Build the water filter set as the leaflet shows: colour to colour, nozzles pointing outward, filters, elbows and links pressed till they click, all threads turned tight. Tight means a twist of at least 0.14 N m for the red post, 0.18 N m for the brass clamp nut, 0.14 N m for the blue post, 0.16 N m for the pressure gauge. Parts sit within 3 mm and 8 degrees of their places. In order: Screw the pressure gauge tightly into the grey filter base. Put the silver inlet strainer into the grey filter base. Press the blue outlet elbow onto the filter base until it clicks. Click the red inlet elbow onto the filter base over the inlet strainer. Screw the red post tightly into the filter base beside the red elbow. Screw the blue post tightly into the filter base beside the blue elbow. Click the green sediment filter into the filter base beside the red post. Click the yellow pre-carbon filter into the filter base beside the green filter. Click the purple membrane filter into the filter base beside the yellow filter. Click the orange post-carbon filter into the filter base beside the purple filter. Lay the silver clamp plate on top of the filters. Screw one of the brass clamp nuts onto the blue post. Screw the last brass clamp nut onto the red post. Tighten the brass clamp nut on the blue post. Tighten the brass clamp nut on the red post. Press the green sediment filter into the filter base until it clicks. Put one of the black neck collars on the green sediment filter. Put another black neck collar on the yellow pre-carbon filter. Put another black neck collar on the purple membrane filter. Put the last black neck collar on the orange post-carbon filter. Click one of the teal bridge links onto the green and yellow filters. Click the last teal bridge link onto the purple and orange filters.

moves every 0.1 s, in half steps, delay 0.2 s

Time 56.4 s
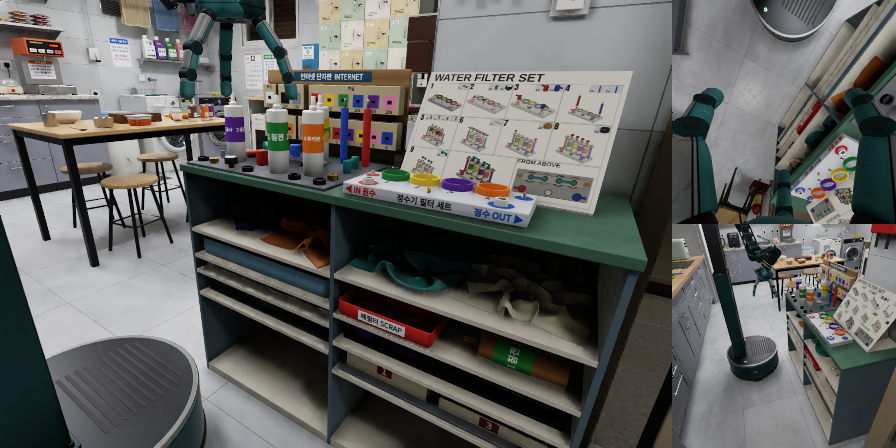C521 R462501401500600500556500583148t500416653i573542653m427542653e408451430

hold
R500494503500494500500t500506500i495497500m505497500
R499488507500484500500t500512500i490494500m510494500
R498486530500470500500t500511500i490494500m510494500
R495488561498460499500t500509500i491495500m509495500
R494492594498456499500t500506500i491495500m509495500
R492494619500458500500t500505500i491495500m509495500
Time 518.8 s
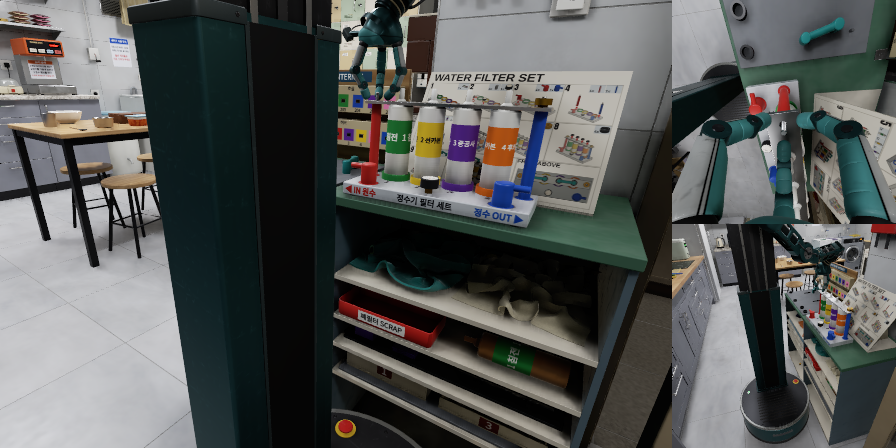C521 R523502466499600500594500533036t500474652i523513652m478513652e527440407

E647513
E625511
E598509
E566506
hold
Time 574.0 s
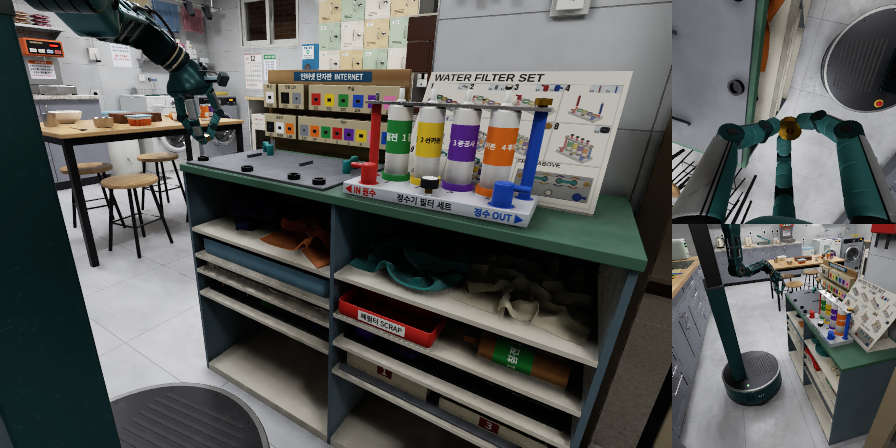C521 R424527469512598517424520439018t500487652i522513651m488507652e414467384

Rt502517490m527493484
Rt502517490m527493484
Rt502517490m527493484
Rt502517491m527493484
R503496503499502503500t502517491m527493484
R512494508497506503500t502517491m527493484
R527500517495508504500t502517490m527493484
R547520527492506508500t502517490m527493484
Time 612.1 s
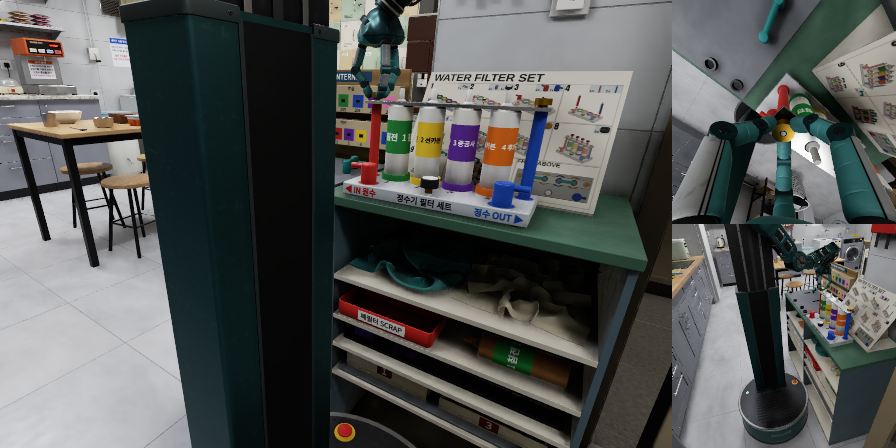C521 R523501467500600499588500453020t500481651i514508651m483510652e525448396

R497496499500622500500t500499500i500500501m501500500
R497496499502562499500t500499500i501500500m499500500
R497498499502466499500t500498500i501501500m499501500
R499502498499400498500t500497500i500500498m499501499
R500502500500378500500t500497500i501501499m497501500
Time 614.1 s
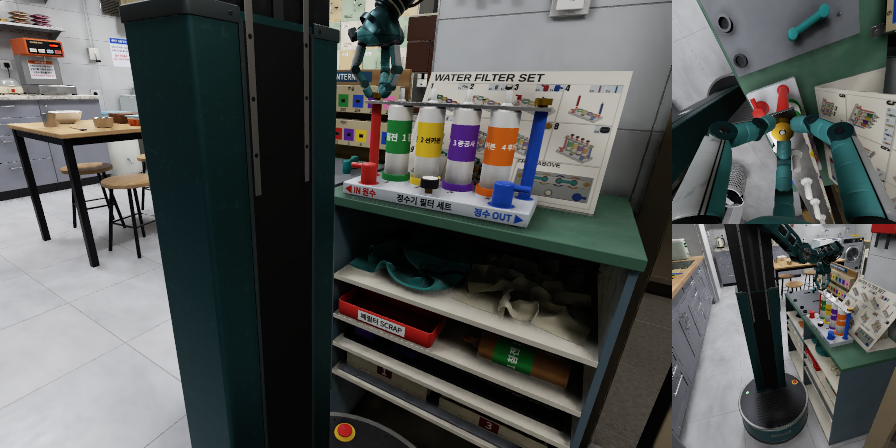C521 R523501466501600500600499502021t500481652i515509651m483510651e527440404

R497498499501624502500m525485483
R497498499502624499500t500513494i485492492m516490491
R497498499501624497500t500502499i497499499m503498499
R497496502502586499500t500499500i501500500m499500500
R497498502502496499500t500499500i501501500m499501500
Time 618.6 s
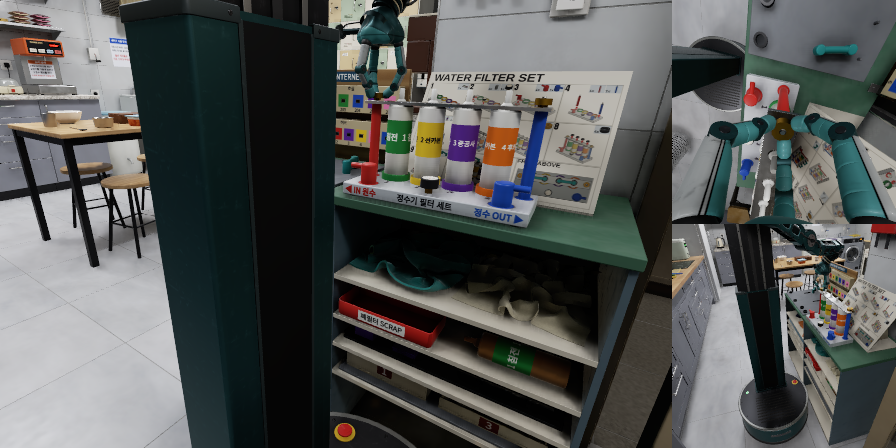C521 R523501467500600500582500557021t500481652i516509651m483510652e526427415

R500498500500622500500t500517491i480489488m523486485
R499498498500624500500t500520490i478488486m526485483
R499498498500624500500t500520489i477487485m527484482
R499498498502624499500i477487485m527484481
R497498499502624499500t500510495i488493493m515491492
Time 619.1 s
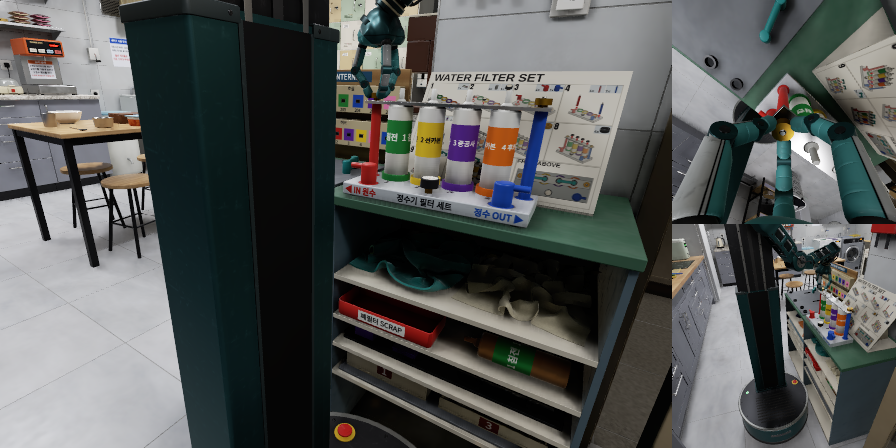C521 R523501466500600499589499455020t500481651i515509650m483510651e526447396

R497498499502624499500t500499500i500500501m500500501
Ri501500500m499500500
R497500502503482501500t500499500i501501500m499501500
R498502501500414500500t500498500i501500499m499501499
R500502500500388500500t500497500i501500499m498501499
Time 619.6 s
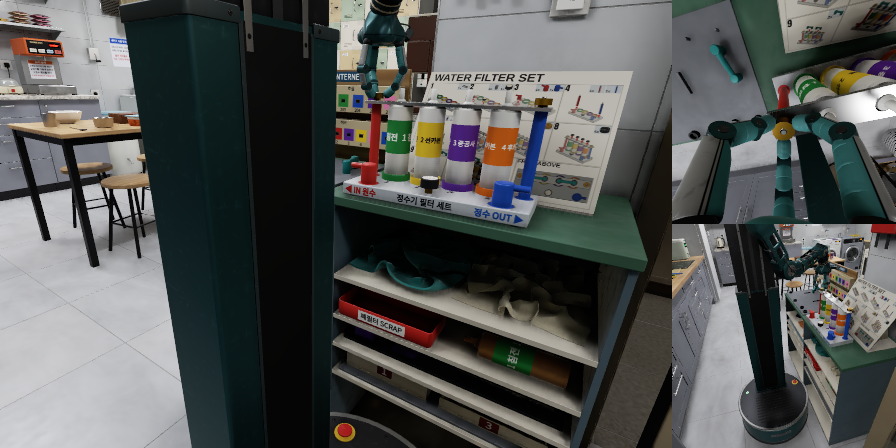C521 R523501466500600500524500403025t500480652i518510652m482510652e519456385

R501500502500384500500t500497500m498501500
R501498502500386500500m498501500
R500498500500386500500
R500500500498386501500t500499500i502501500m498501500
R501500502498386501500i503502501
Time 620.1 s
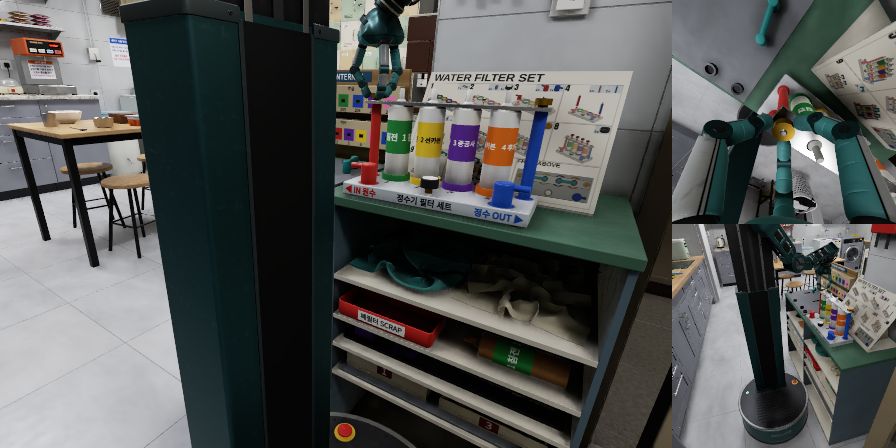C521 R523501466501600500594500467030t500476652i519511651m480512652e525449394

R501498502500386500500t500498501m498501501
R497498499500410500500
R497498499498454501500i501501501
hold
hold
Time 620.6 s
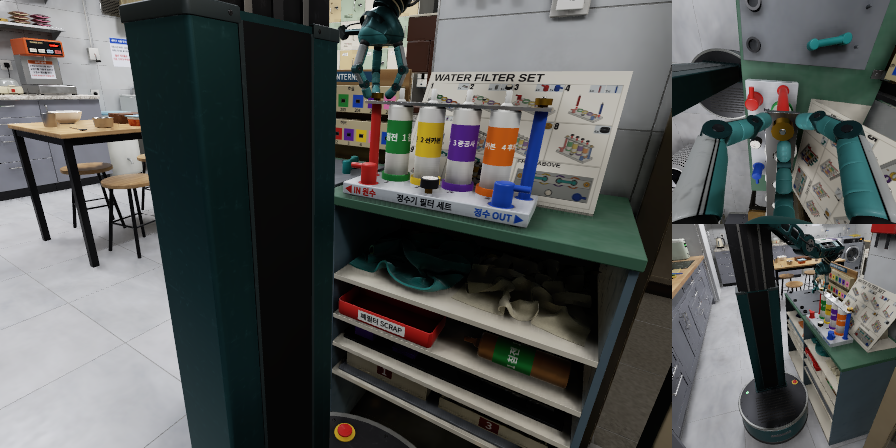C521 R523501466500600500584500554035t500474653i522512652m477513653e526432411

hold
R500500500
hold
hold
hold
hold
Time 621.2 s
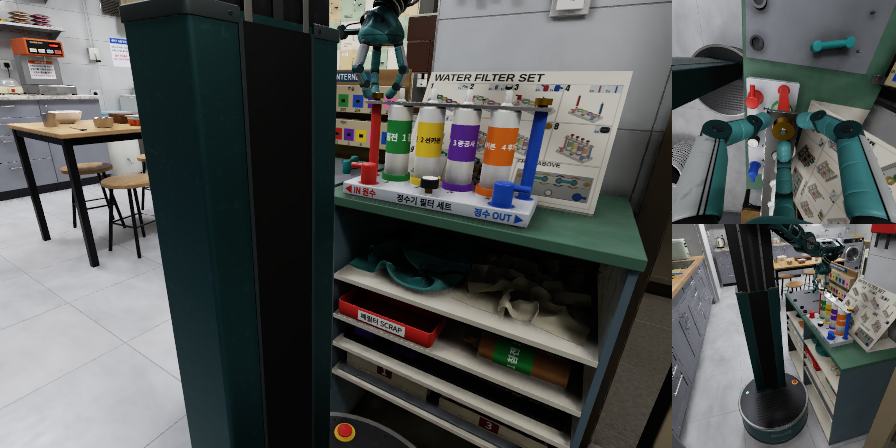C521 R523501466500600499583500556036t500474653i523513652m477513653e526430413

R500502500
hold
R500500500
hold
hold
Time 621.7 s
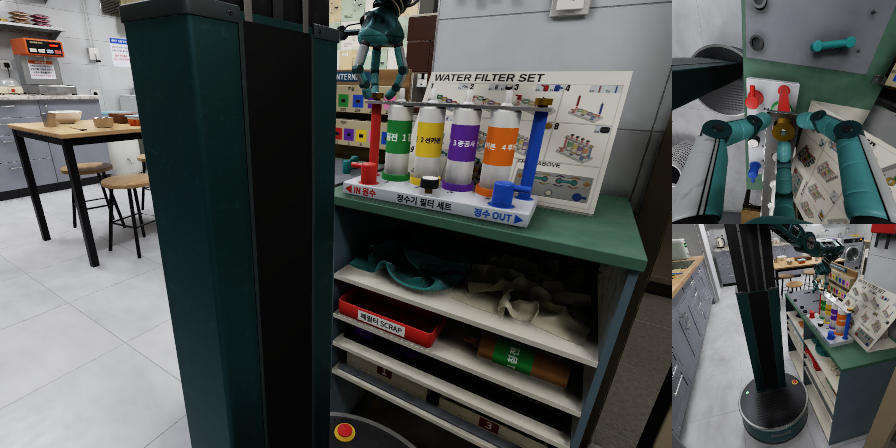C521 R523502466500600499583500556036t500474653i523513652m477513653e526429413

R501500497500480500500t500503500i498499500m503498500
R501500497500464500500t500505500i496498500m505497500
R499498498500472500500t500505500
R500500500500496500500t500505500i496498500m504498500
R500502500500544500500t500503499i497498499m504498498
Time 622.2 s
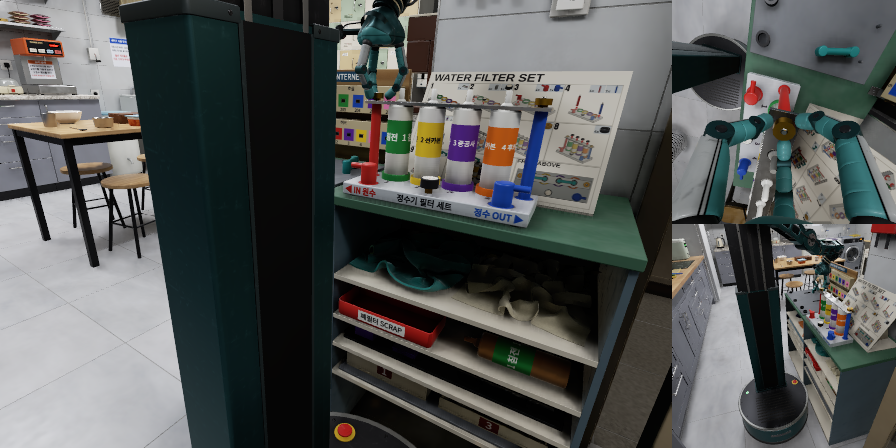C521 R523501466500600500574500568029t500477653i520512652m480511653e526427415

R500502500502588499500t500509496i489494495m512493494
R502500499502612499500t500513494i485492492m517490491
R502498499501620502500t500514493i485491491m517490491
R502498499501622502500t500516492i483490489m519489489
R500498500500624500500t500517491i481489488m520488488
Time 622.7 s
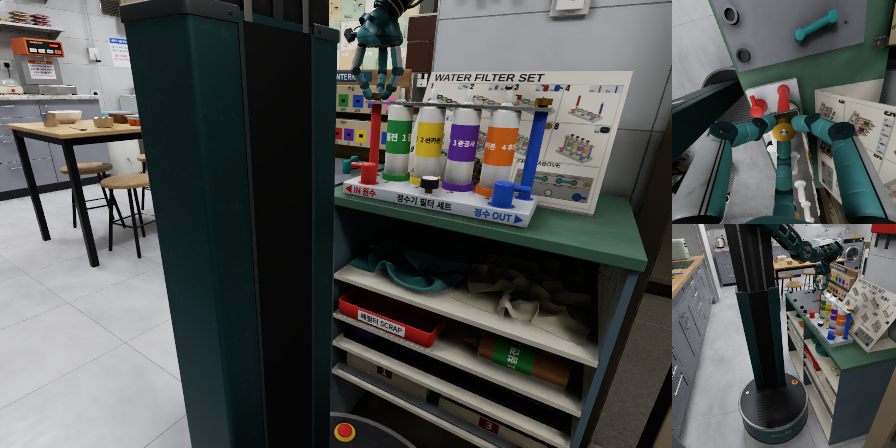C521 R523502466501600500599499513022t500480652i516509651m484509652e527438406

R501498497500624500500t500520490i478487486m524486485
R501498497502624499500t500517491i480488488m521488487
R499498498502624499500t500507497i491495496m509495496
R499496498502618499500t500499500i501500500m499500500
R499498498502546499500t500499500m499501500
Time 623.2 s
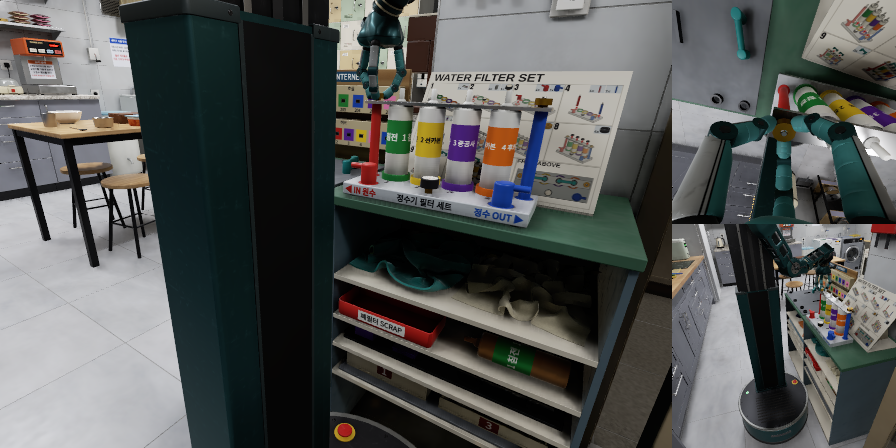C521 R523502466500600499556499417021t500481652i516509651m484509652e522453389

R499500498500456500500t500498500i501501500m499501500
R502500499499402498500t500498500i501501500m498501500
R503500501500386500500t500497500i502501500m497502500
R501500502500384500500
R501500502500386500500
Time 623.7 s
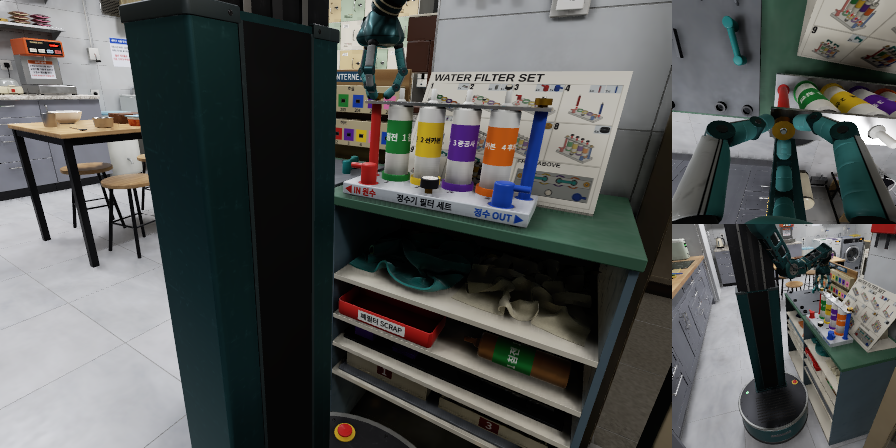C521 R523502466501600500563500422027t500477652i519511652m481511652e521454387

R498500501500386500500t500499500i501501500m498501500
R498498501498386501500t500499500i502501500
R498498501498386501500t500499500m498501500
R501498502500390500500t500499500
R500500500499424503500i501501500
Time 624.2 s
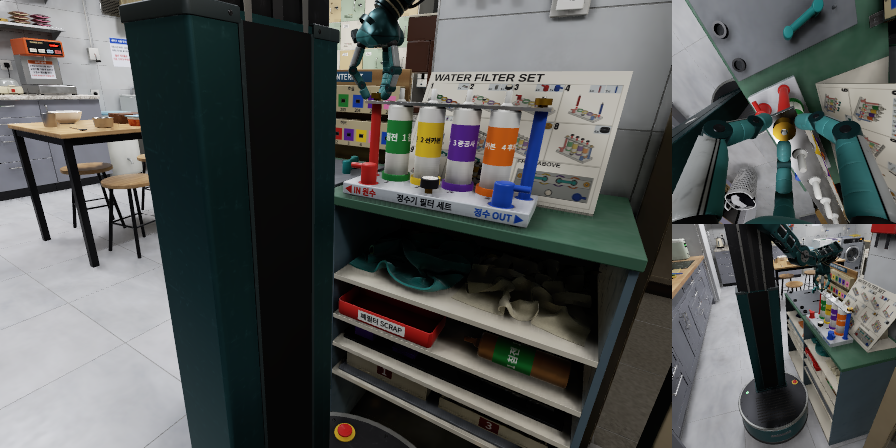C521 R523502466500600500599500514033t500475652i521512652m478512652e526442402

R499498498498466501500
hold
R499500498
hold
Ri501500500
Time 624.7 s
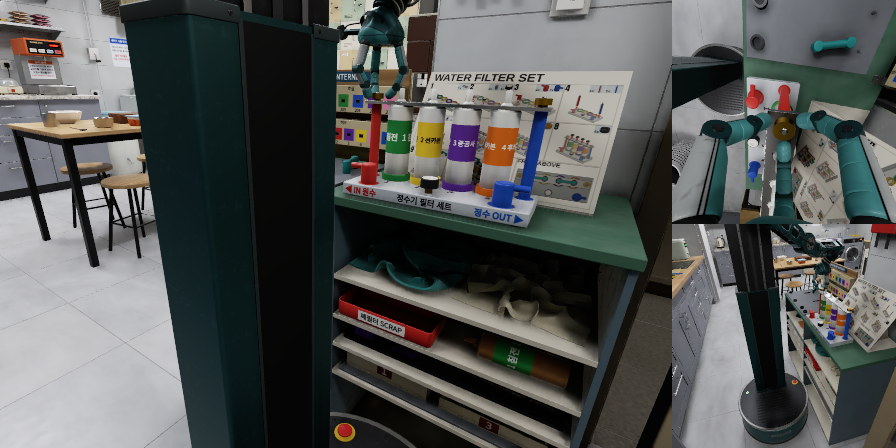C521 R523501466500600500583500556035t500474652i522513652m477513652e526430412

hold
hold
hold
R502500499500542500500t500497500i502501500m498501500
R502500499500582500500t500492500i507504500m493504500
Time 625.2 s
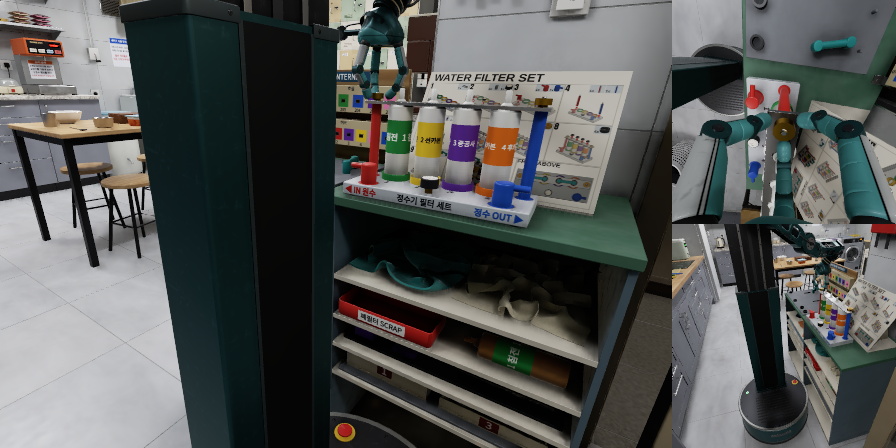C521 R523502466500600500583500556036t500474652i523513652m477513652e526430412

R502502496500602500500t500487500i511506500m488507500
R502500496502602499500t500484500i514508500m485508500
R504500495502604499500t500487500i512507500m488507500
R504498495501596502500
R505500497501562502500
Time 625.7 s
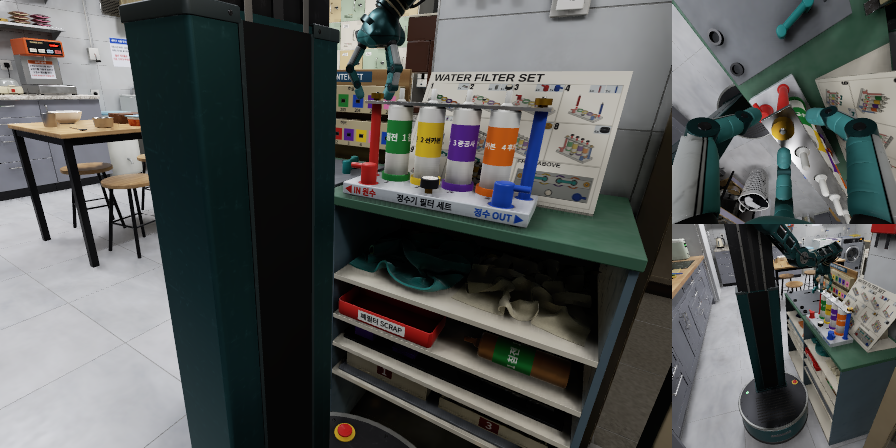C521 R523502466501600500599499485065t500459652i535520652m465520652e526444401

R507500495
R508500494
R508500494
R508500494500500500500
R508502494
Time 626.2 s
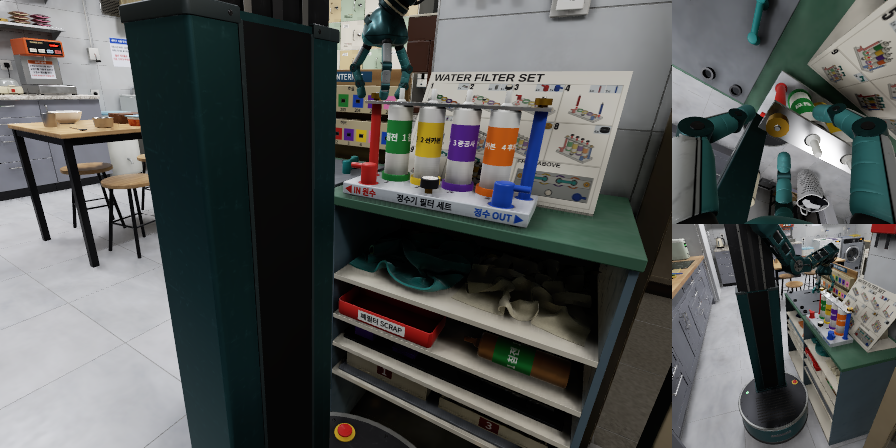C521 R525502465500600500586500450076t500454652i540523652m460523652e525451392

R507510495
R503516498
R500518500
R500514500
hold
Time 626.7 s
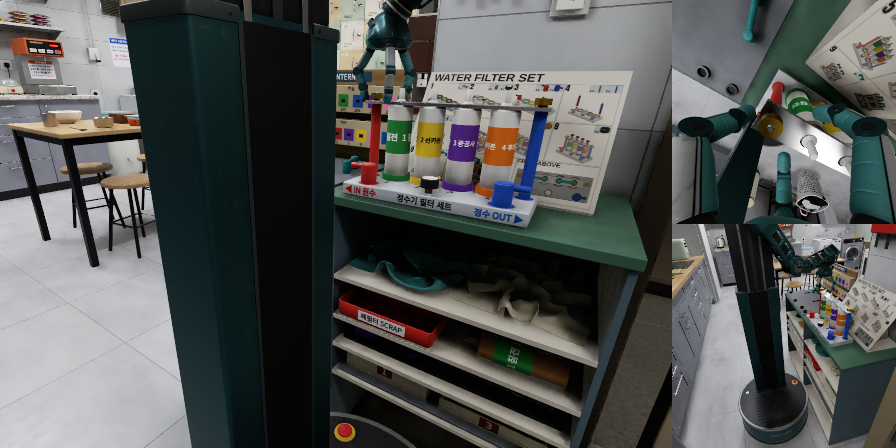C521 R526504464500600500586500450076t500454652i540523652m460523652e526451391

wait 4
Rt500501500i499500500m501500500
Rt500507499i491495499m509495499
Rt500502500i498499500m502499500
Rt500505499i493496499m507496499
Rt500499501i502501501m498501501
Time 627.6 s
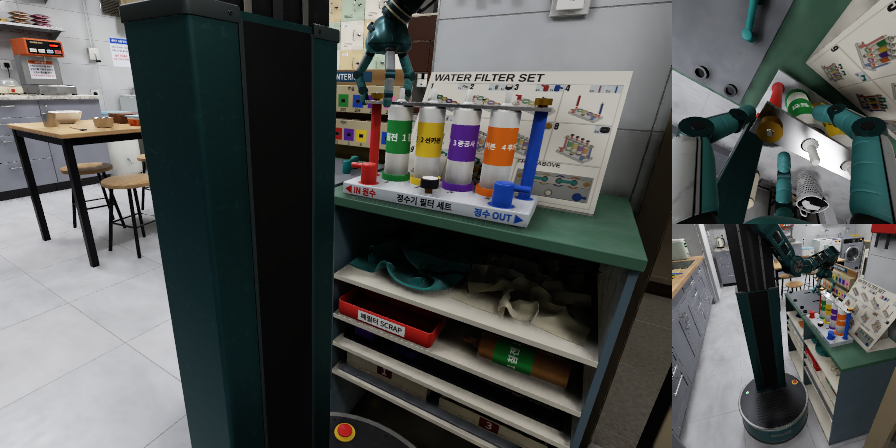C521 R526505464500600500586500450072t500456652i538522652m462522652e526451391

hold
hold
hold
R499500506
R498500511
hold
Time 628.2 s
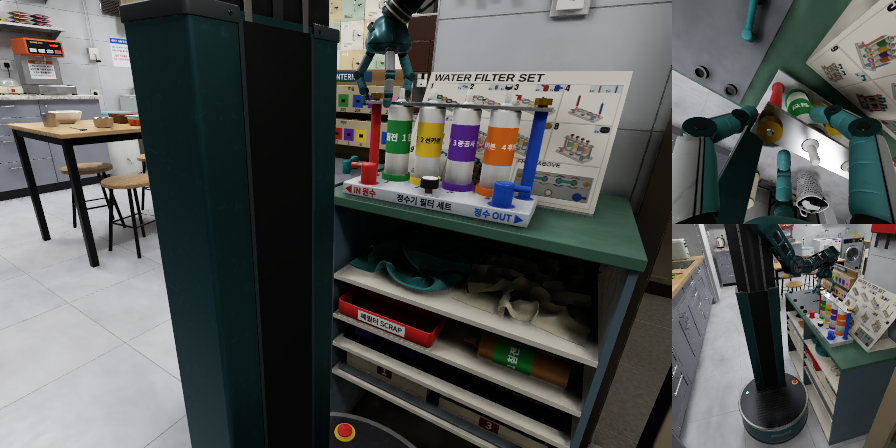C521 R526505464500600500586500450070t500456653i537521652m463521653e526451391

hold
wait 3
Rt500503499i497498499m503498499
Rt500511498i487493497m513493497
Rt500503499i497498499m504498499
Rt500510498i488493497m512493497
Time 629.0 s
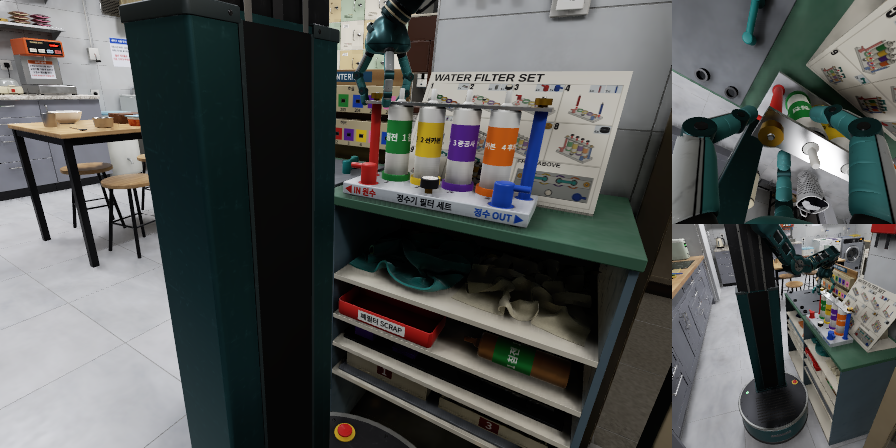C521 R526505465500600500586500450069t500457653i537521652m463521652e526450392

Rt500497501i505503502m496502501
Rt500496501
R501500502t500495501i508505502m495503501
Ri504502501
Rt500501500i501501500m499500500
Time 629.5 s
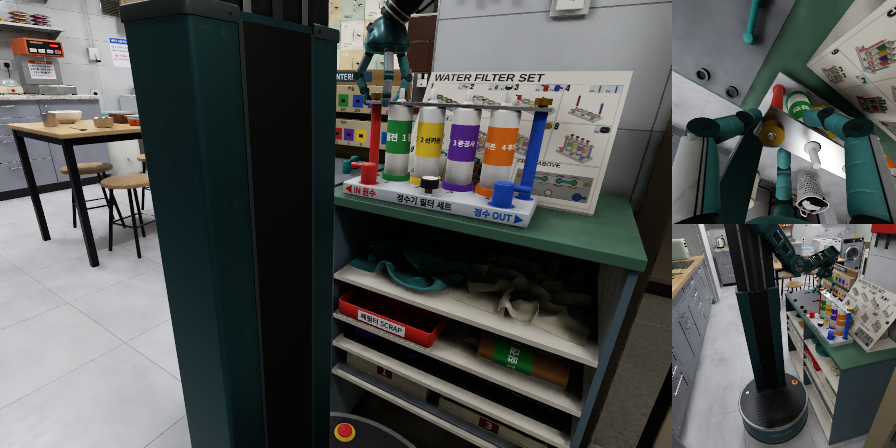C521 R526505465500600500586500450060t500461652i532518652m466519652e526450392

Rt500496500i504503500m496502500
hold
hold
hold
hold
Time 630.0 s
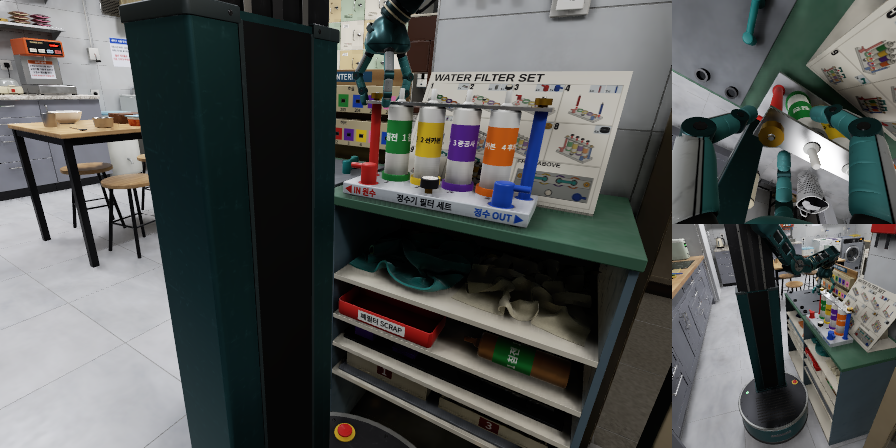C521 R526505465500600500586500450072t500456653i538522653m461522652e526450392

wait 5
R495500493
R492500488
R492500488
R494500492
R497500495
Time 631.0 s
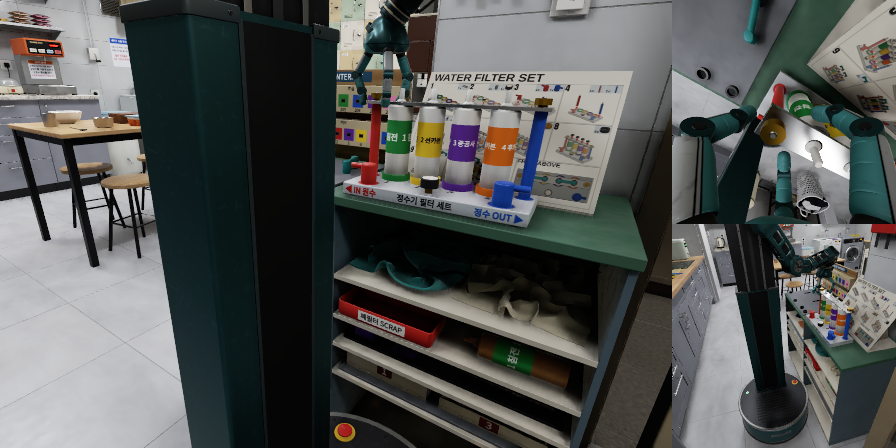C521 R525505464500600500586500450074t500455653i539522652m461523652e525451391

R498500497
R498500497
hold
hold
hold
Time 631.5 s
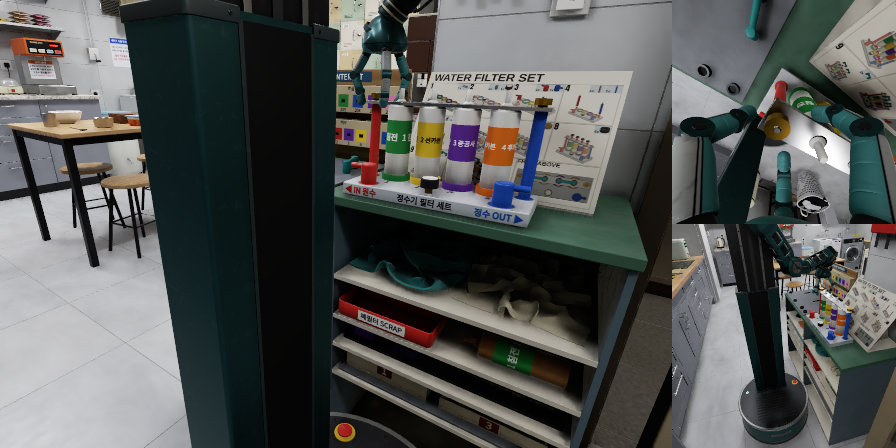C521 R524505463500600500586500450074t500455653i539522652m461523652e525452389

hold
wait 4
R501496502
R502492503
R502476503
R504458499500502500500
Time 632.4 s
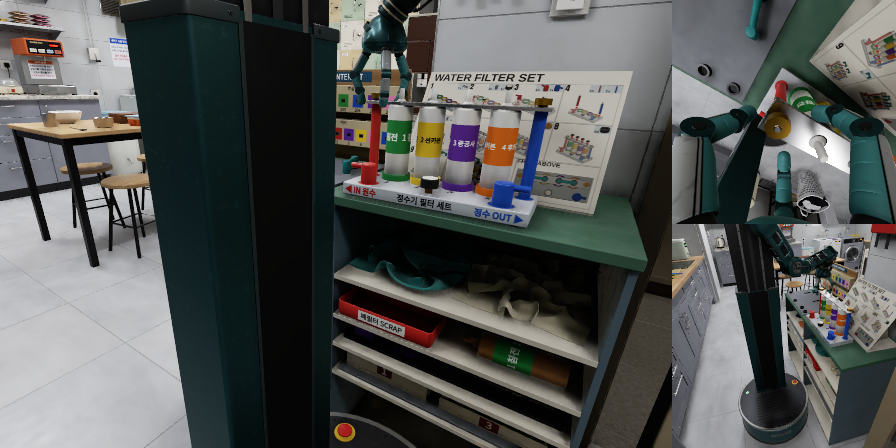C521 R524505463500600500586500450074t500455653i539522652m461523652e525452390

R524446489500512500500
R550446478500526500500
R580460462500542500500
R605476447500550500500
R614488436498554501500
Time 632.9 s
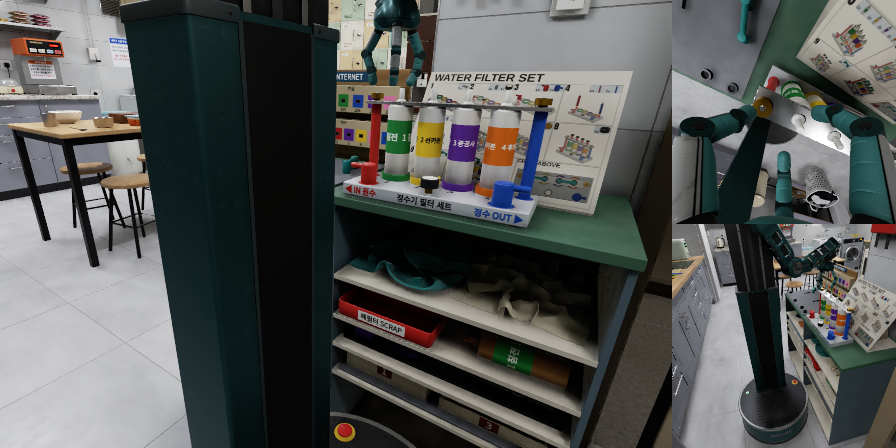C521 R532493460500600501579501439074t500455653i539522652m461523652e527453388

R613492432497556499500
R609498429499558498500
R605500427499558498500
R604506426499558498500
R603512427499556498500
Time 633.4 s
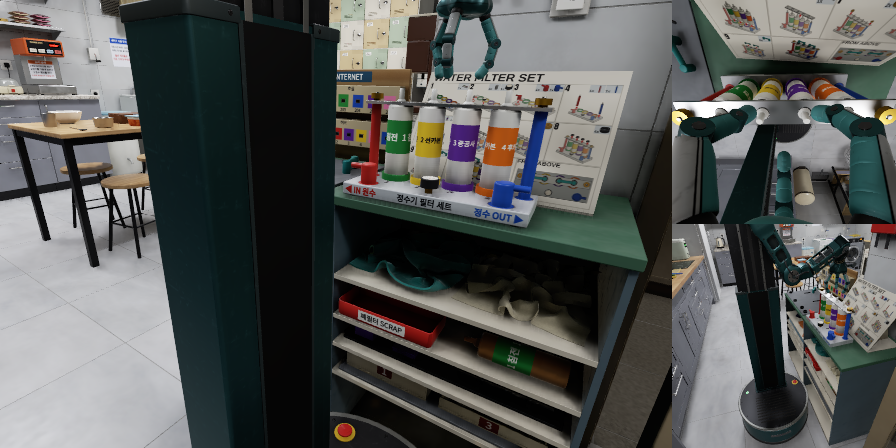C521 R561491443499600500539501408074t500455653i539522652m461523652e534457376

R595516434499552498500
R581520444499544498500
R556520461499530498500
R533520477499518498500
R516512491
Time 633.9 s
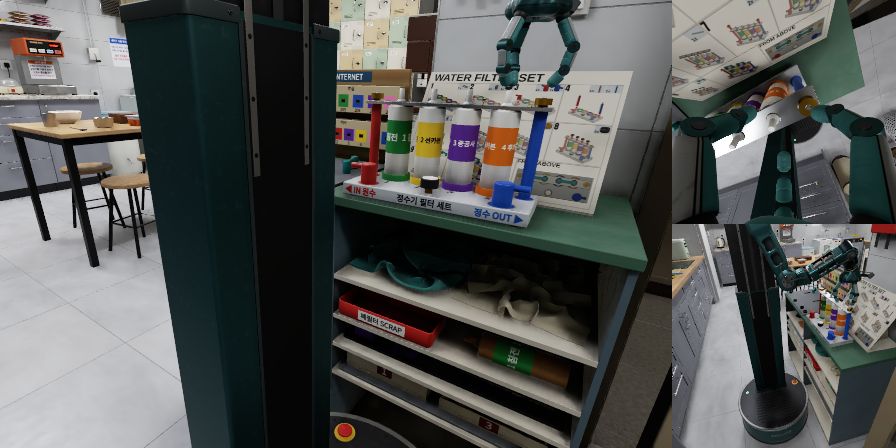C521 R585495426500600500495500400074t500455653i539522652m461523652e538460367

R505506497
hold
R500500500500500500500
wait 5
R500508500
R500518500
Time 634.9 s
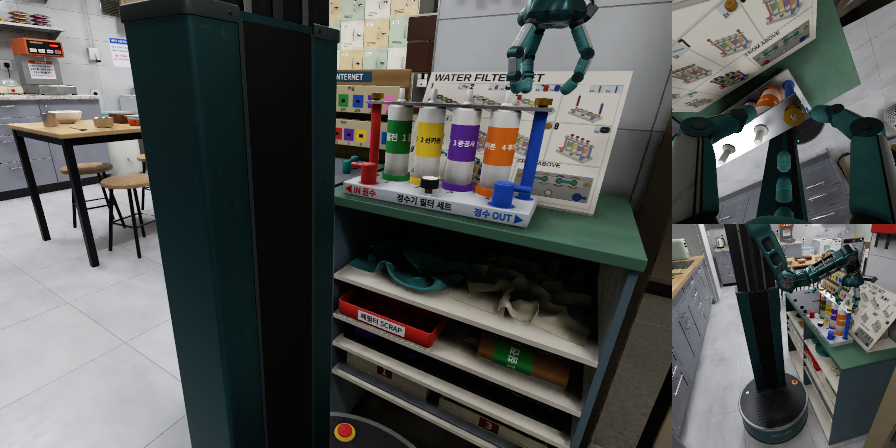C521 R588497424500600500489500401074t500455653i539522652m461523652e539460365

R499526498
R497530499
R500526500
R500520500
R500514500
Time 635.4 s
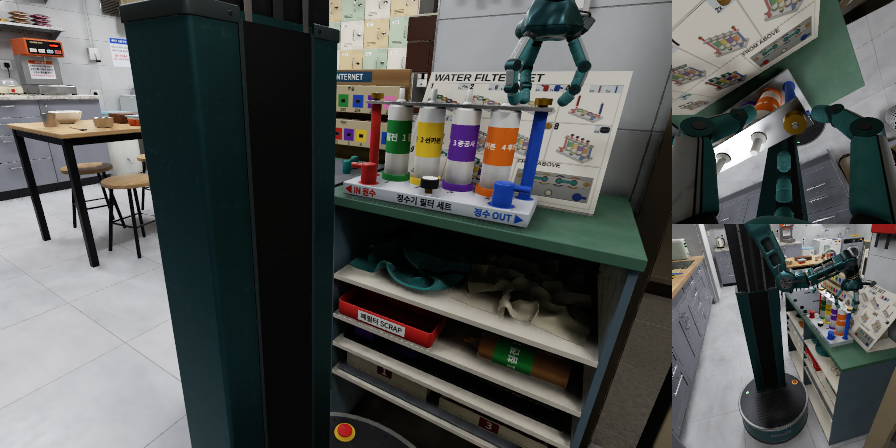C521 R588502424500600500489500401074t500455653i539522652m461523652e538460364

R500510500
R500504500
hold
hold
hold
hold
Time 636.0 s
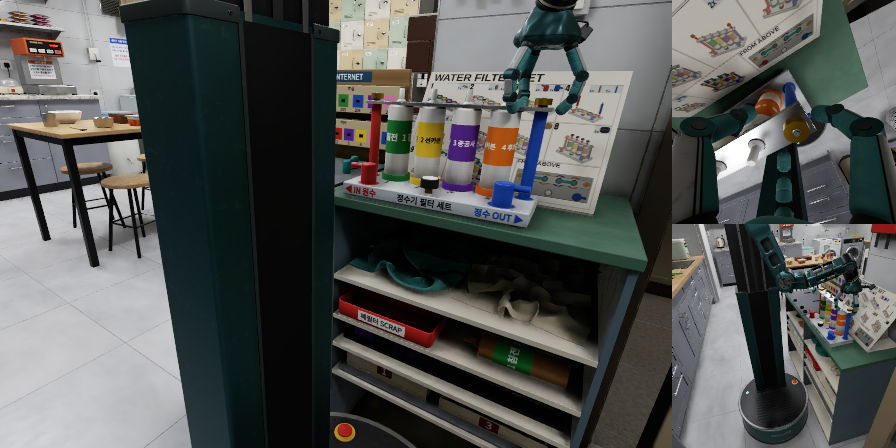C521 R588505424500600500489500401074t500455653i539522652m461523652e537461364

R498500501
R497500502
R497500502
R497500502
hold
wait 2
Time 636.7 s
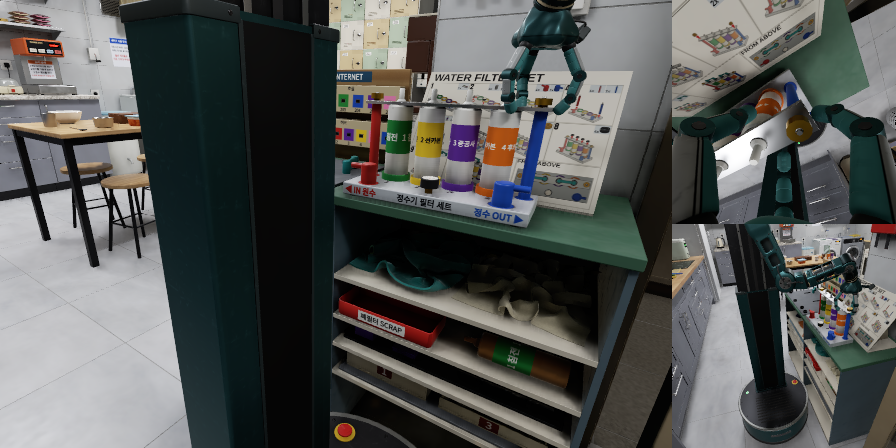C521 R587505424500600500489500401074t500455653i539522652m461523652e537461364

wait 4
R502496499
R503492498
R503484498
R503480498500494500500t500503500i498499500m502499500
R508486494500462500500t500509500i493496500m507496500
R513494491500426500500t500512500i490494500m510494500
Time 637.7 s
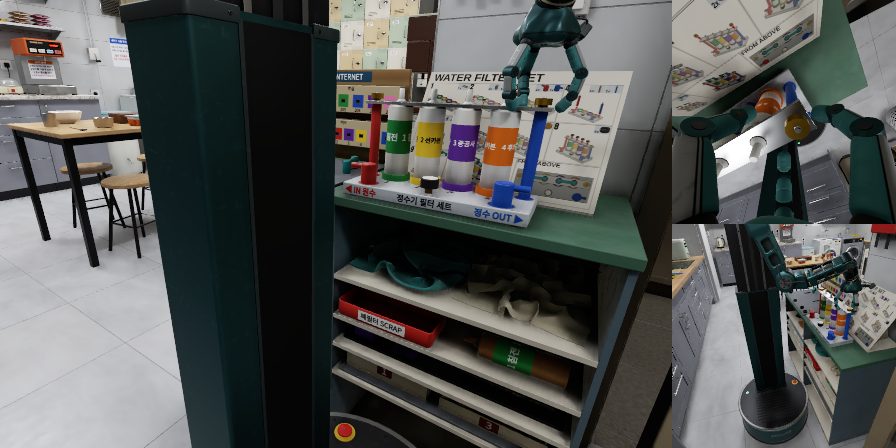C521 R587504424500600500489500401074t500455653i539523652m461523652e537461364

R516500491500406500500t500512500i490494500m510494500
R514500493500402500500t500512500i489494500m511494500
R511500495501402502500t500512500i489494500m510494500
R506498498501408502500t500511500i489494500m511494500
R502498499500442500500t500506500i495497500m505497500
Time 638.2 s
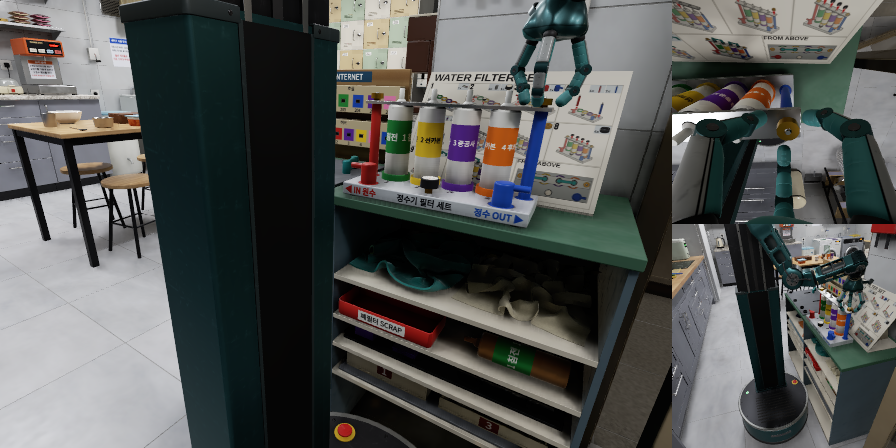C521 R590502422501600500549499413046t500470653i528516653m472516653e547456368

R500500500500476500500t500503500i495497500m505497500
Rt500505498i494497497m506497497
Rt500512494i485491492m515491492
Rt500513493i485491491m516491491
R500498500t500511495i487493493m513493493
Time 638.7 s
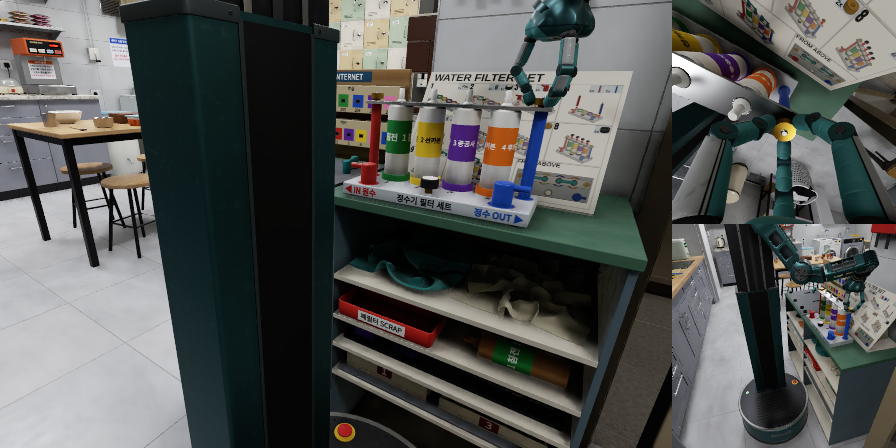C521 R591502422500600500582500443024t500480653i518510653m482511653e553451372

Rt500511495i487492493m513492493
Rt500512494i485491491m515491491
hold
hold
Rt500513494i484490491m516491491
Ri483490490
Rt500514493
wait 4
R500494500
hold
Ri482489489m517490490
Rt500516492i480488488m520488488
Rt500519490i477487485m522487486
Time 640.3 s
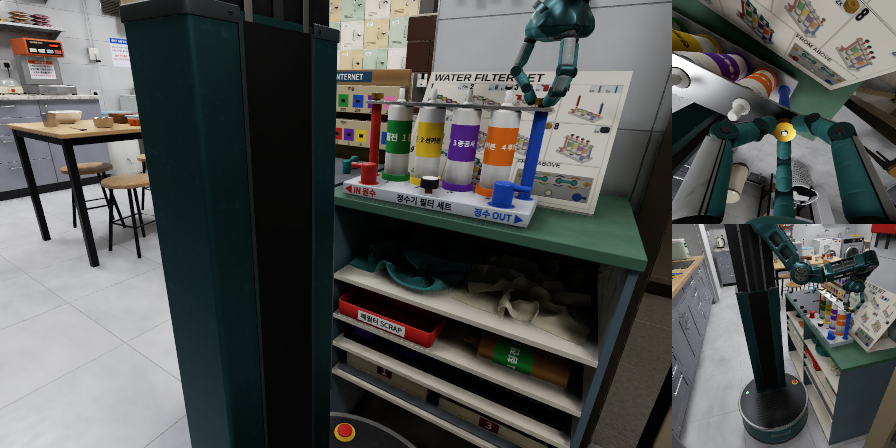C521 R591502422500600500582500443021t500482652i516509651m483510651e553451372

R500494500500508500500i476486484m523486485
R500494500500544500500
R501494497499584498500i477486485
R501494497500604500500
R499494498500608500500t500518490i478486485m522487486
R501494497502610499500
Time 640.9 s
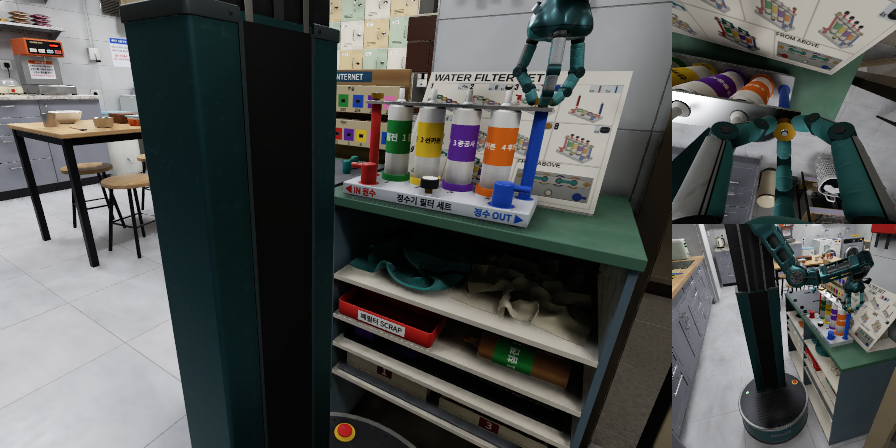C521 R591502422500600499553500415021t500482651i516509651m484509651e549454369

R501494497501610497500t500513494i483490490m516491491
R499494498499608498500t500505498i494496497m506497497
R499494498499594498500t500499500i501500500m499500500
R499496498502516499500t500499500
R498500497500432500500t500498500i501501500m499501500
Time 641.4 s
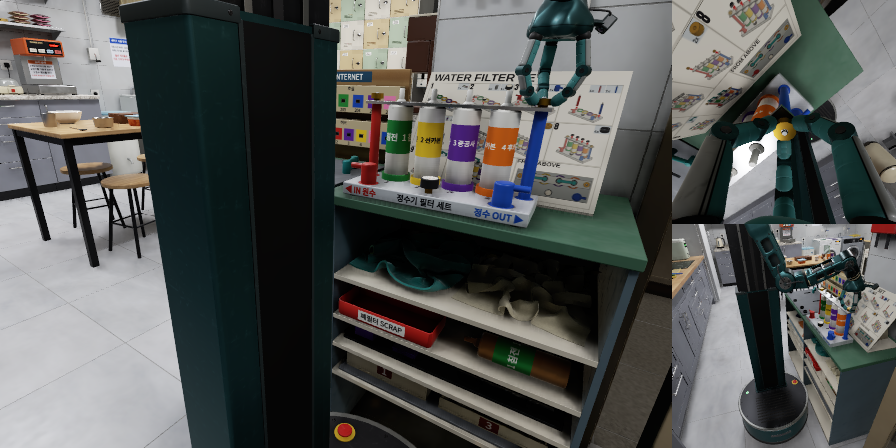C521 R591502422499600500460500408022t500481652i517510652m483510652e537461364

R499502496498386501500t500498500i501501500m498501500
R502502499500376500500t500503499i496498499m503498499
R501502502500374500500t500513494i485491492m515492493
R500500500500384500500t500522490i475486485m524486486
R500498500501426502500t500523488i474485482m526485483
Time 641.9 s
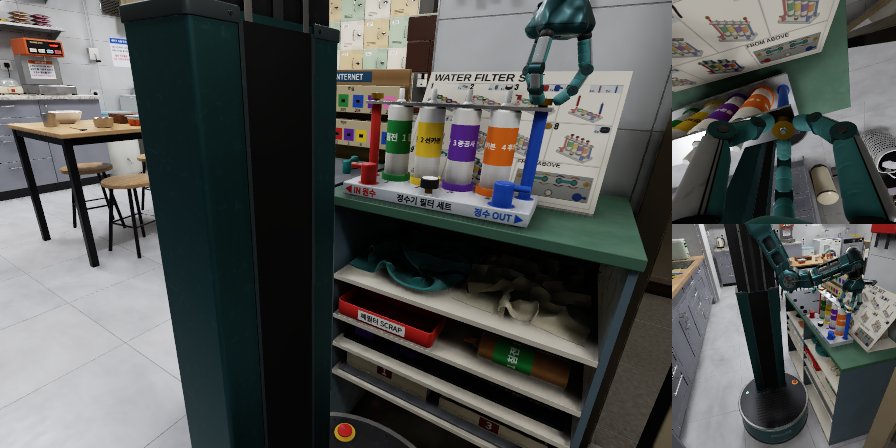C521 R591501422500600500527500404025t500479652i517510652m482510651e543458365

R500498500501478502500
R500498500500544500500t500521489i473485482
R502498499500596500500
R500498500500620500500
R500498500500624500500t500516492i479488488m519489489
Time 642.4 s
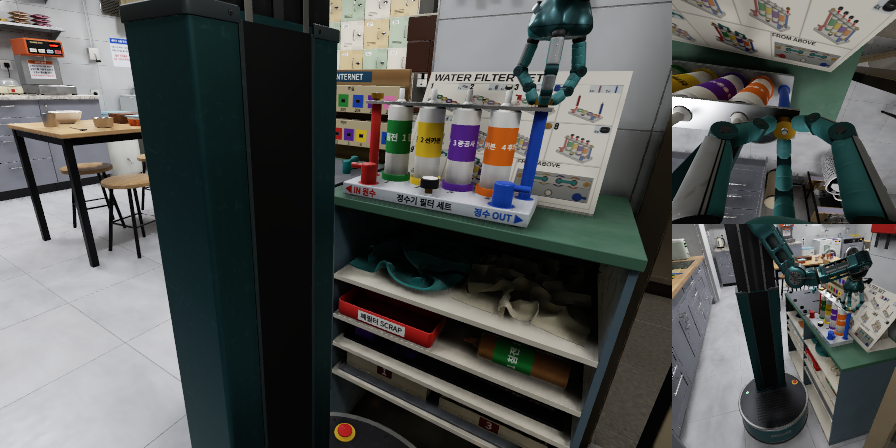C521 R591502422500600500547500412020t500482651i516509651m485509651e548455369

R499498498500624500500t500506498i493496497m507496497
R500498500502608499500t500499500i501500500m499500500
R500498500502524499500t500499500
R499500498500434500500t500499499i501501499m499501499
R501500497498386501500t500498499i501501499m499501499
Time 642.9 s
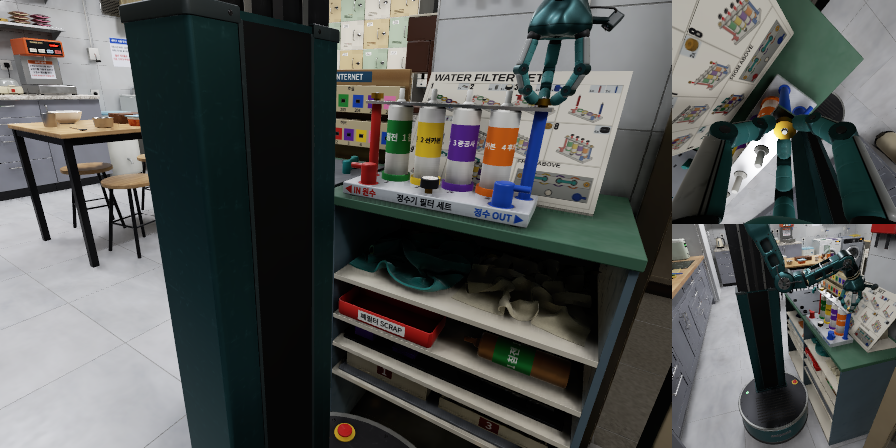C521 R591501422500600500452500412024t500480652i518510652m483510651e536461363

R502500499500376500500t500503499i497498499m502499499
R501500502500376500500t500512496i486492494m514492494
R500500500500384500500t500521491i476486486m523487487
R500498500501426502500t500522488i474485483m526485483
R500498500501470502500m525486484
